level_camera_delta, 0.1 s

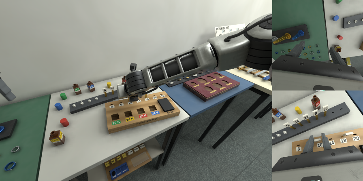R -35 346 398, -18 76 62, 96 0 29, 27. L -452 237 260, 0 100 0, 100 0 4, 85. Base. Camera 1239, 0 63 78, 100 0 0

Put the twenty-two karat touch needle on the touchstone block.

B500500500
